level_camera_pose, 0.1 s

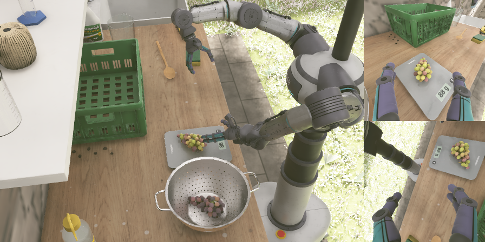R 39 790 1039, 37 89 -27, -84 19 -51, 70, tips 0 -41 96, 8 40 97, -8 40 97. L 69 872 811, -70 44 56, 63 3 77, 83, tips 0 50 96, 8 -49 97, -8 -49 97. Camera 1027, -3 71 70, 100 4 0
R510697510537589473416519449070t500500500i500500500m500500500 L517718453430544556563503577083t500500500i500500500m500500500

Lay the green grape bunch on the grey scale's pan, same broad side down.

done
